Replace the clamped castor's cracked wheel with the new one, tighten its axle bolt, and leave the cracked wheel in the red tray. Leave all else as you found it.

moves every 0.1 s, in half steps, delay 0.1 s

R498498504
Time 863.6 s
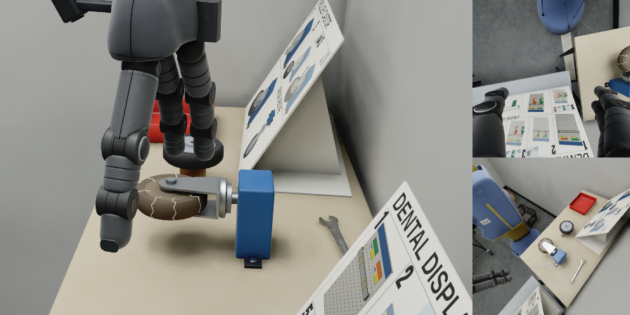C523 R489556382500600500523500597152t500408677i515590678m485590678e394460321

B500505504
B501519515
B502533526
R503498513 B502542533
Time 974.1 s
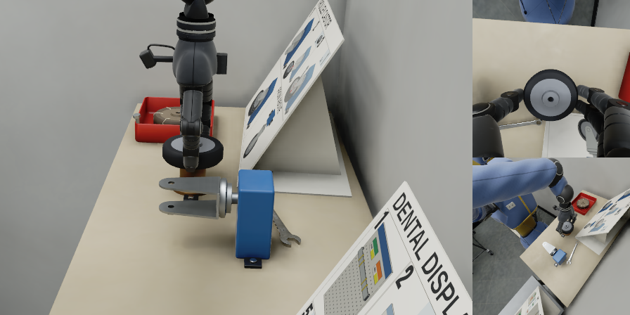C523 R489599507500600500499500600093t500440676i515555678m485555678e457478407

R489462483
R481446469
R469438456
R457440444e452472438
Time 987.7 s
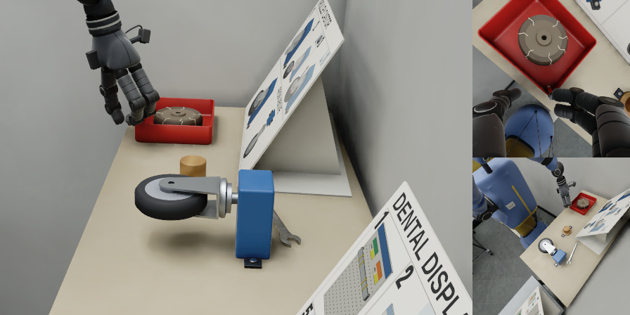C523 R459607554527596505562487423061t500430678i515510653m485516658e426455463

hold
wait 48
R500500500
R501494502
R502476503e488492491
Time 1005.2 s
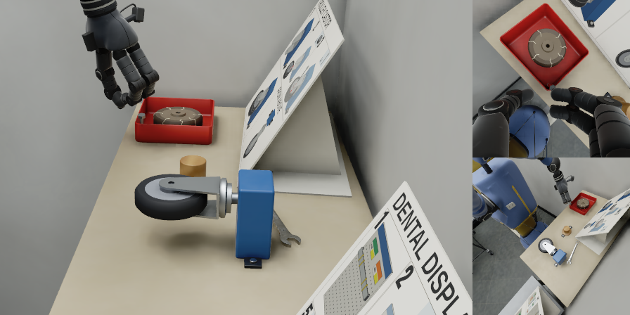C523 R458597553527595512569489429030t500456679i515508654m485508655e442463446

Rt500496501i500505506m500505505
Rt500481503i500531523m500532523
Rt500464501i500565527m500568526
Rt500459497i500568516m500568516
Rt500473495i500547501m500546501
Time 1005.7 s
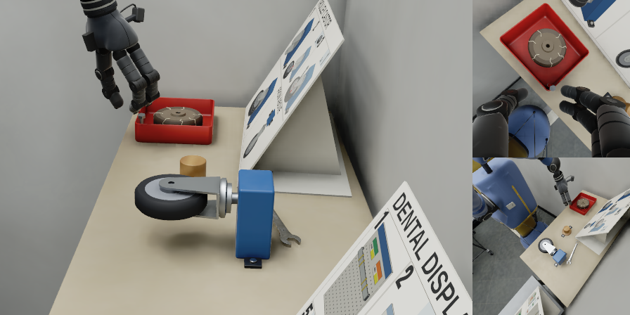C523 R458597553527595512569489429080t500437682i515539678m485539678e442463446

Rt500486496
Ri500511497m500511497
R498498501t500497499
Ri500505499
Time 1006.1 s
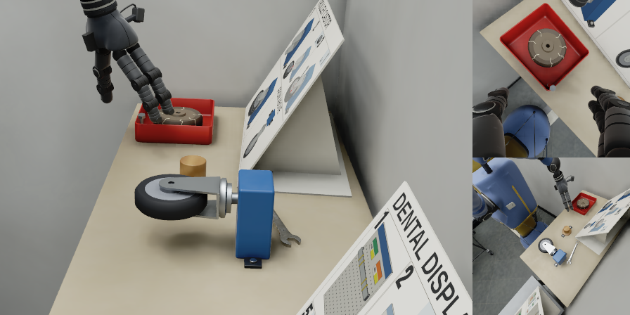C523 R458597553527595512569489429152t500409677i515586679m485586679e442463446

R500500500498498501500t500508500i500491500m500491500
R503502500498492504500t500513500i500488500m500488500
R508504501495484509500t500512500i500489500m500489500
R513508500494476515500t500509499i500490499m500490499
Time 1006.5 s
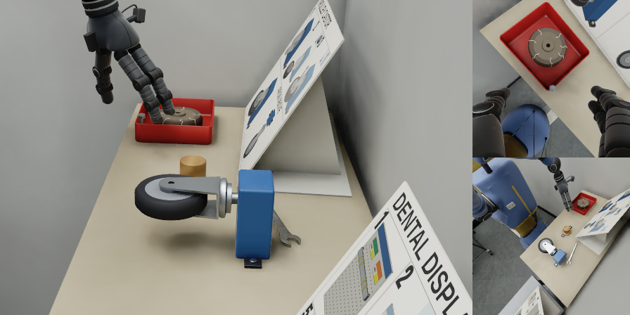C523 R458597553526596512571489431143t500415677i515581679m485581679e443464445

R513508500494474515500t500507500i500489500m500489500
R508506501494480512500t500506500i500489500m500489500
R504502502495488506500t500506500i500488500m500489500
Rt500507500i500489500m500489500
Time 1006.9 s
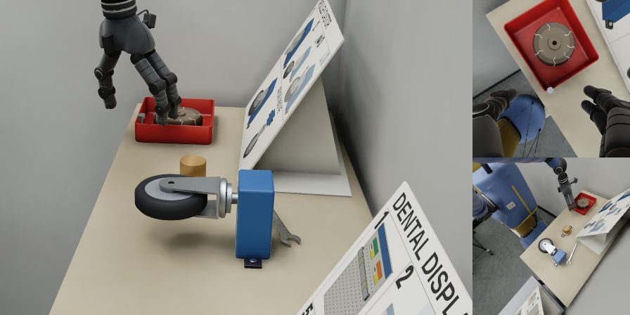C523 R461599552514598511583494444120t500426677i515568678m485568678e448468443

R498498501500498500500t500508500i500489500m500489500
Rt500508500i500488500m500489500
Rt500509500i500488500m500489500
Rt500509500i500488495m500488495
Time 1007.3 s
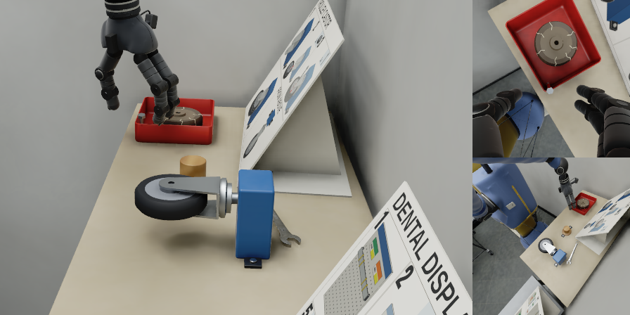C523 R461600552513599510584495446097t500435677i515555678m485555678e448468443

Rt500509499i500488488m500488489
Rt500509500i500487483m500487483
Rt500509499i500489487m500489487
Rt500512491i500490493m500490492
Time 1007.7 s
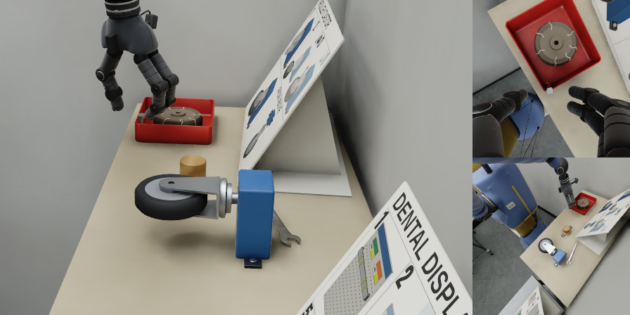C523 R461600552513599510584495446069t500446676i515537667m485538667e448468443

Rt500512487i500491498m500490498
Rt500512484i500494499m500494499
Rt500511490i500495500m500495500
Rt500509495i500496500m500495500
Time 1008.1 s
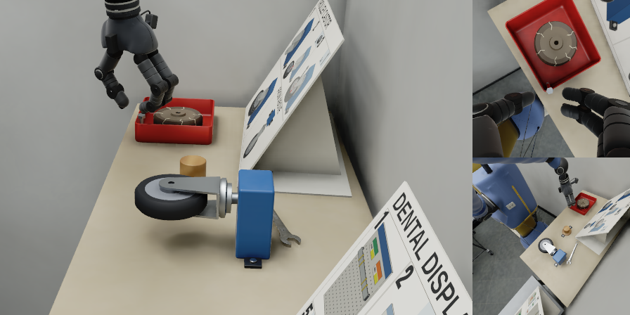C523 R461600552513599510584495446042t500462664i515526660m485526660e448468443

Rt500507499m500496500
Rt500505500i500498500
Rt500506500
Rt500504499
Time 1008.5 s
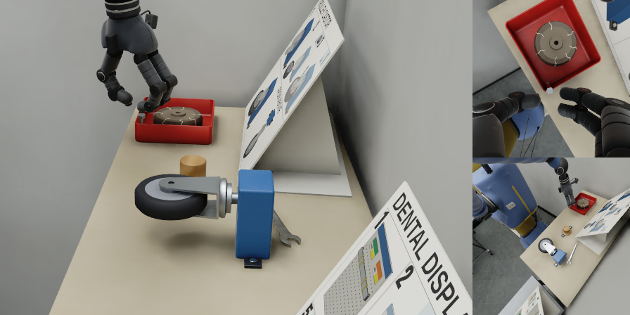C523 R461600552513599510584495446028t500472659i515522660m485522660e448468443

Rt500506497i500496498m500496498
Rt500500499i500499500m500499500
Rt500503499i500496499m500497499
Rt500500502i500502501m500502501
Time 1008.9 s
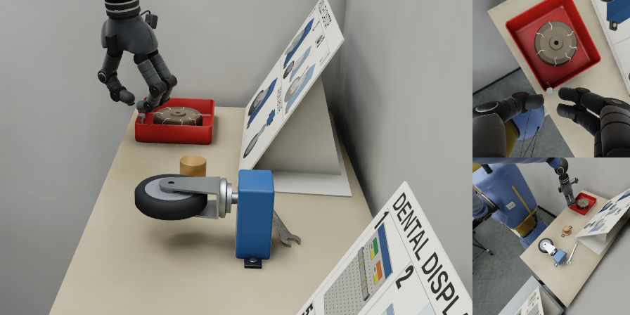C523 R461600552513599510584495446020t500477657i515519659m485520659e448468443

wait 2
R498506501499488498500e500500503
R500514503500476497500
R500522503500468497500
R500524503502466496500
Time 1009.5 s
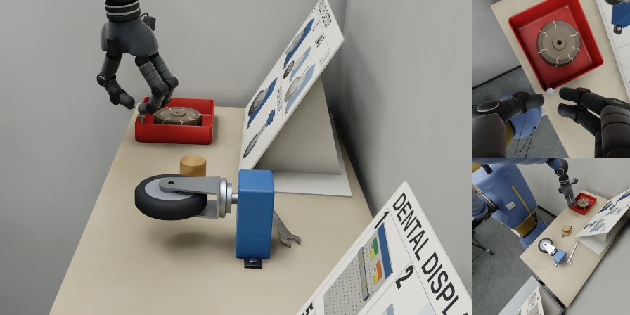C523 R461601553513599511589494454022t500477659i515522660m485521660e448468443

R498522504502474496500
R500518503
R498514504500498500500
R498510504
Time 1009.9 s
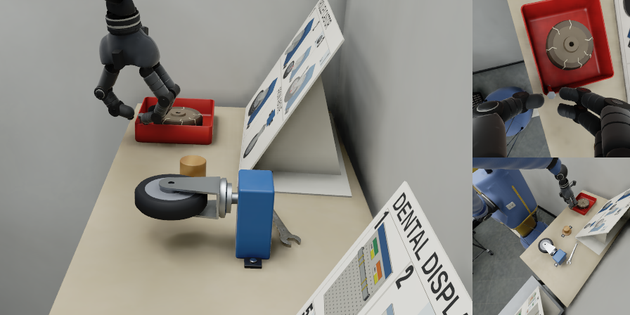C523 R462606553513598514595492470022t500477659i515522660m485522660e450470443

hold
hold
hold
Rt500506500i500495500m500495500
hold
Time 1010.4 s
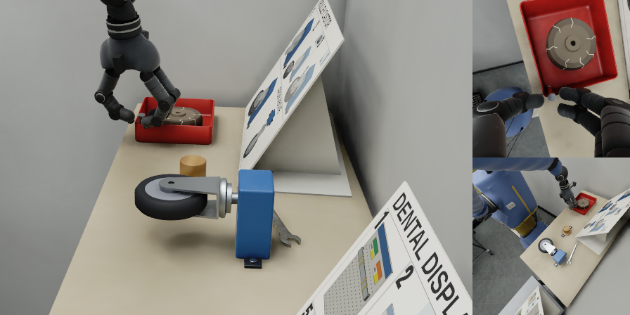C523 R462608553512598514595492470022t500477659i515522660m485522660e451471444

Ri500495500m500495500
Rt500503500i500495500m500495500
Rt500503500i500495500m500495500
Rt500503500i500495500m500495500
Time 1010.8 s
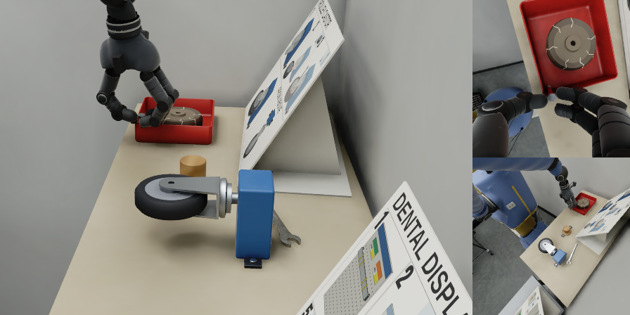C523 R462608553512598514595492470011t500483659i515516660m485516660e451471444

Rt500501500i500498500m500495500
Rt500499499i500500499m500495500
Ri500501499m500495500
Rt500502498i500498499m500500499
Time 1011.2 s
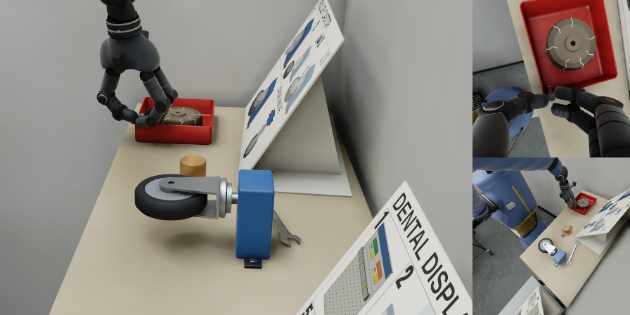C523 R462608553512598514595492470005t500484659i515514660m485510660e451471444

Rt500504499i500497499m500501499
Ri500496499
hold
hold
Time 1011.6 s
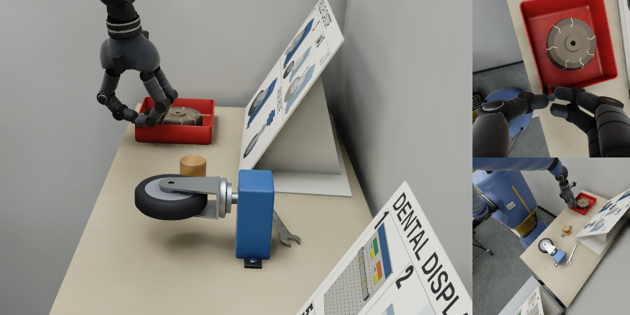C523 R462608553512598514595492470004t500485658i515514660m485509659e451471444

R500494503i500496499m500499500
R498486504e493492500
R499470506
R500452507
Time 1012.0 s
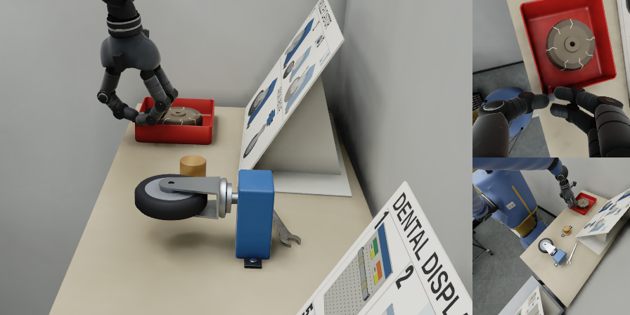C523 R462607553512598514595492470003t500485659i515513660m485509659e450470444

R505432496
R508418484
R509412465
R509414450e460464435
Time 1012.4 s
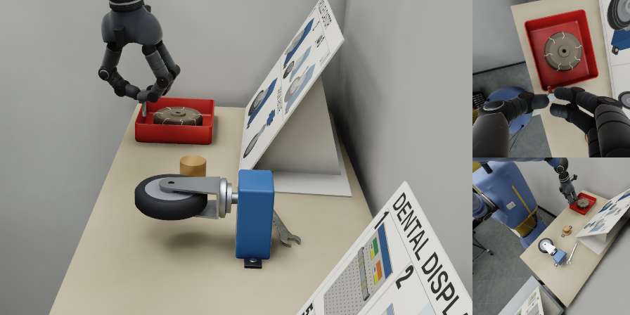C523 R463593552512598514595492470003t500485659i515513661m485508659e445464438

R507432434497502500500
R502450423496504501500
R499472410496508501500
R496488400496510501500
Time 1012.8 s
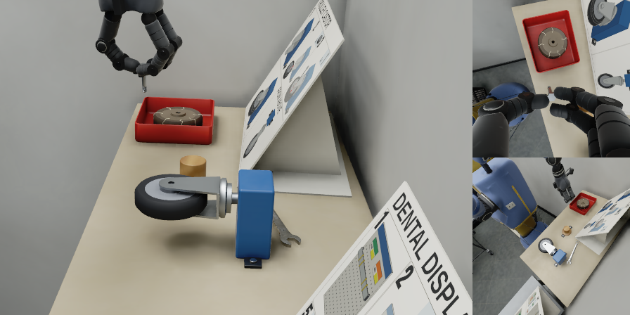C523 R464578538513598513595492469003t500485659i515513661m485508659e437457422

R495498395493510500500e475494421
R495498395493510500500e470494425
R502498398493512500500e473500425
R514498396493512500500e477504427
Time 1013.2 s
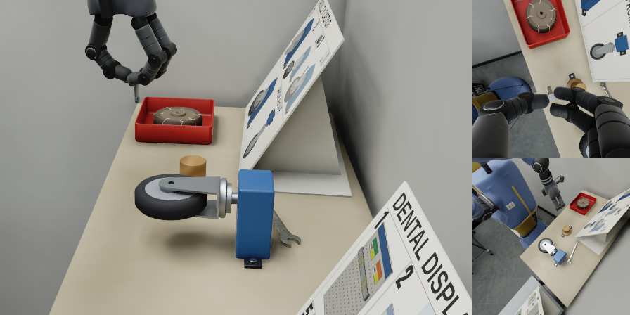C523 R464577516513599510592491463003t500485659i515513661m485508659e431456403

R529500400491510502500e482506433
R540500404493510500500e484508439
R545500407493512500500e485510444
R547498406493512500500e484512447
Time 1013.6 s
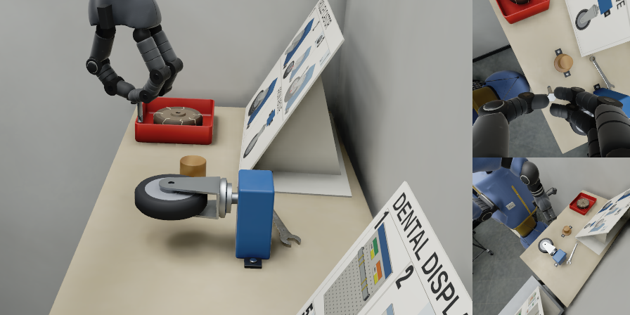C523 R470577493513599505589490456003t500485659i515513661m485508659e427458387

R545500405493510500500e487512450
R542506407493510500500e487512454
R536514409493510500500e495520454
R528520418493510500500e517542444
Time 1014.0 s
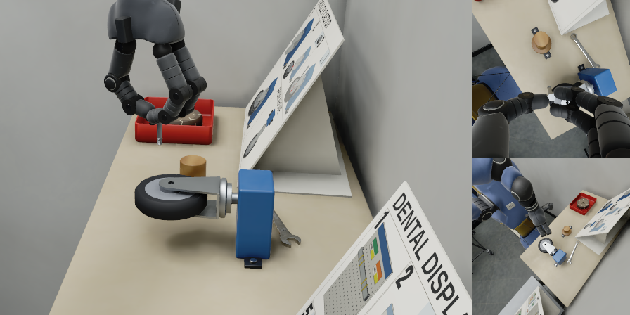C523 R480578472512599501585490449003t500485659i515513661m485508659e423460375

R519518440494508499500e522542453
R511514461e512524473
R502504483496502498500
R499498498
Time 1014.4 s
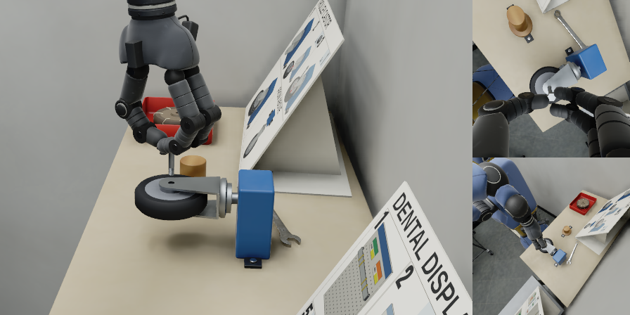C523 R484582458511599498583489445003t500485659i515513661m485508659e425468365

hold
hold
hold
R498498501
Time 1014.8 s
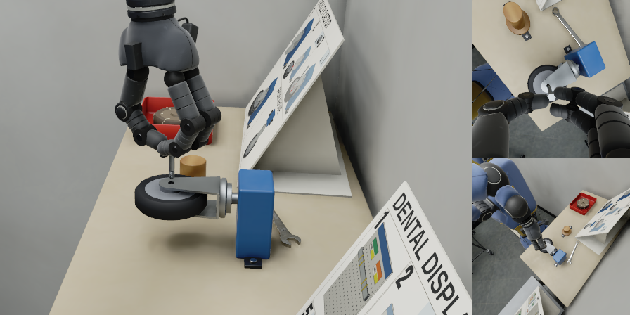C523 R484582457512599496582488445003t500485659i515513661m485508659e425467365

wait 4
R498500504
R496504505
R496506505
R497508502
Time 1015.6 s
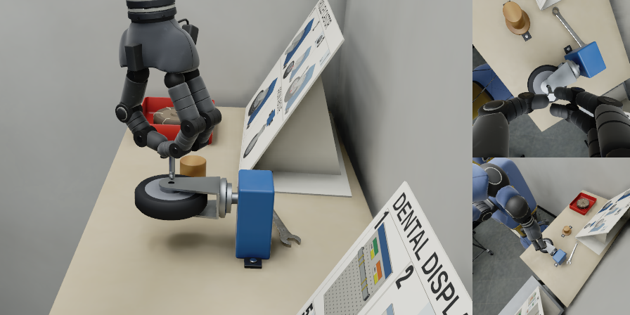C523 R484583457512599496582488445003t500485659i515513661m485508659e426467366

R496508501
R497506500
Ri500496497
hold
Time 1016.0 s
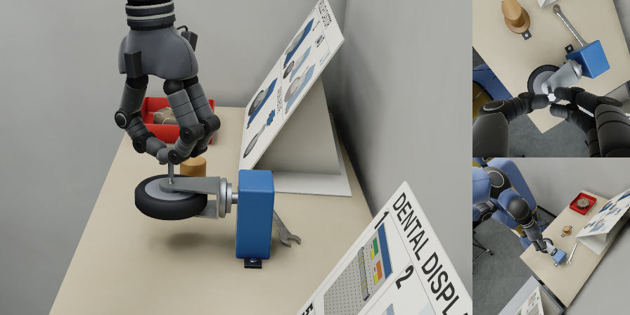C523 R484585457512599496582488445003t500485659i515513661m485508659e427468365

R498496504
hold
hold
hold
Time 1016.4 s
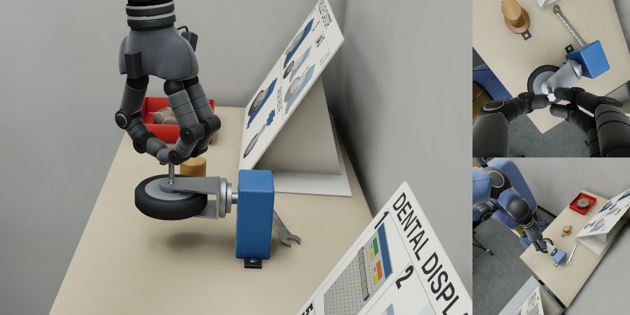C523 R484585458512599496582488445003t500485659i515513660m485508659e427468366

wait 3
R497500502
R497504502
R498510501
R498516501
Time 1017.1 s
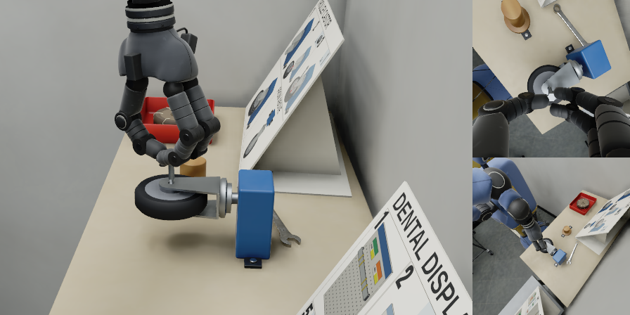C523 R484586458512599496582488445003t500485659i515513660m485508659e427469366

R498520501
R498522501
R497520502
R498516504
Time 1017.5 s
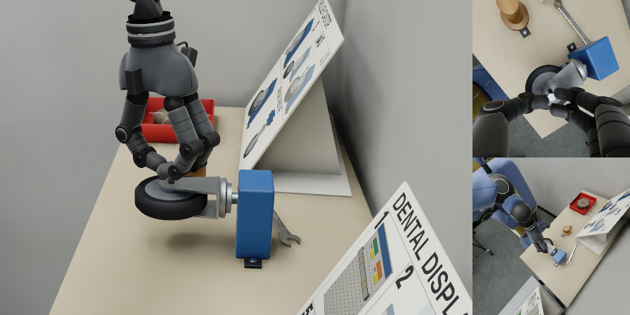C523 R484591457512599496582488445003t500485659i515513660m485508659e430471365

R498510501
R498506501
hold
hold
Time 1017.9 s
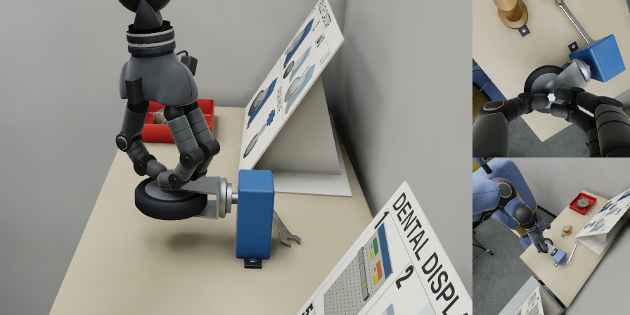C523 R484593458512599496582488445003t500485659i515513660m485508659e432472365

hold
Rt500501499i500498499
Rt500500499i500499500
Rt500498500i500501500m500502500
Rt500497500i500503500m500503500
Rt500496500i500504500m500505500
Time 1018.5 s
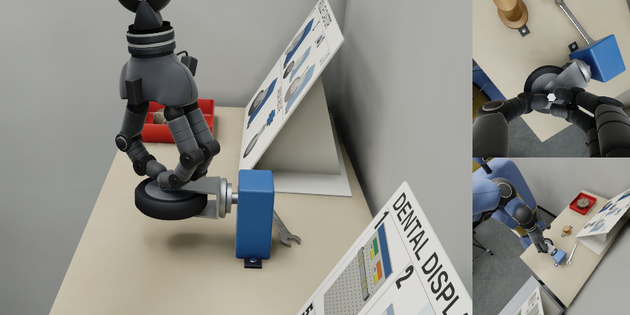C523 R484593458512599496582488445005t500484659i515514660m485509659e432472366

Rt500494500i500506500m500509501
Rt500497500i500504500m500508501
hold
Rm500503500
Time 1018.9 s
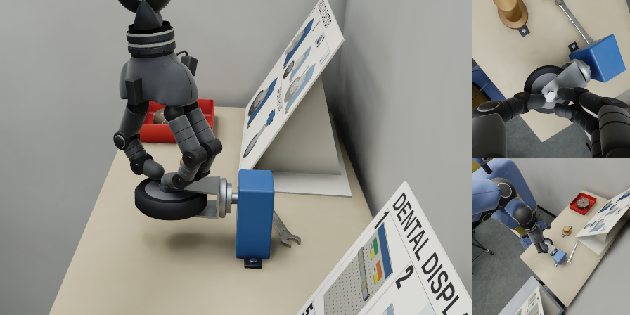C523 R484593458512599496582488445017t500479659i515519660m485517660e432472366

hold
R497496502501506502500
R498490504501514504500e500498503
R501484504503532508500e502498506
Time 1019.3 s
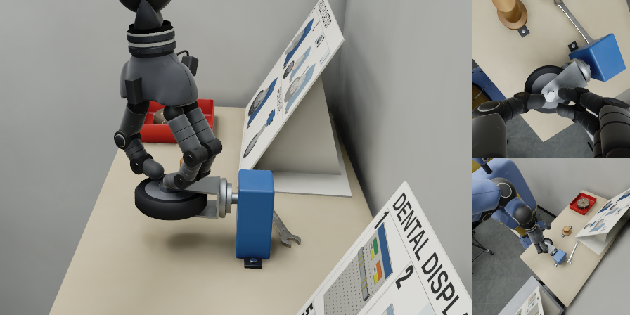C523 R484593458511599497581489442018t500479659i515520660m485519660e432472365

R503480508506558511500e511508501
R502482509507566512500e515518493
R502484509507558512500e513520487
R499488506506538508500e509516488
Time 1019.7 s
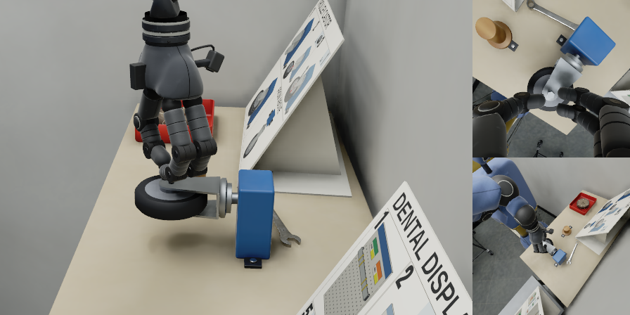C523 R485590459502600498552497415018t500479659i515520660m485520660e433473366

R500494503
R498498501500504500500
hold
hold
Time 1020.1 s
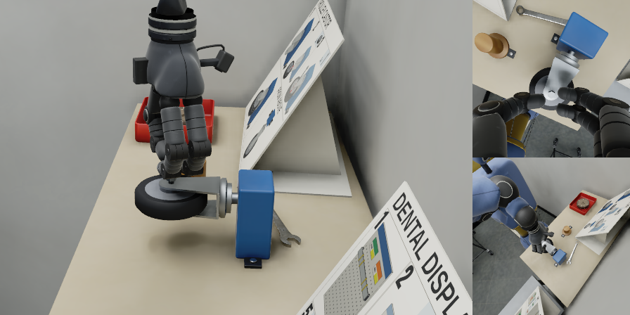C523 R485589459500600500541500409018t500479659i515520660m485520660e434474364

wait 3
R498504504
R498510504500502500500
R498516501500504500500
R498520501499504498500
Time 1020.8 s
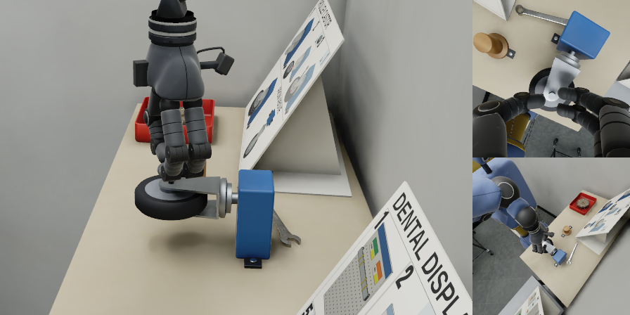C523 R485590459500600500541500409018t500479659i515520660m485520660e435475365

R497516502
R498508504
R498502501
R498500501
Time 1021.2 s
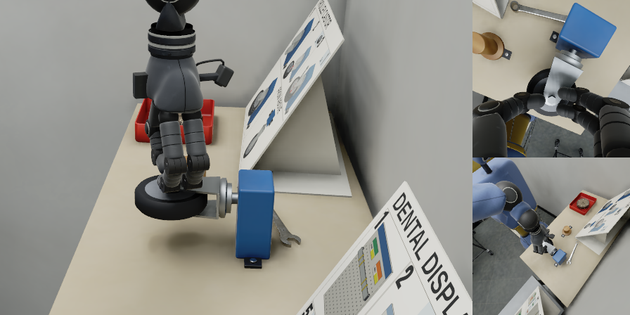C523 R485594459500600499539499408018t500479659i515520660m485520660e437477365

hold
hold
Rt500505500i500496500m500496500
Ri500495500m500495500
Rt500505500i500495500
